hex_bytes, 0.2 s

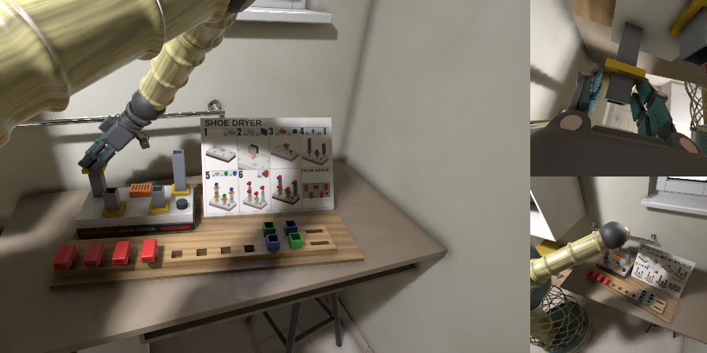R -449 444 795, -71 70 -12, 17 0 -99, 53. Camera 633, 3 51 86, 100 -6 0

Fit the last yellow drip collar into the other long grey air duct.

8E07FF8D88008008009DF
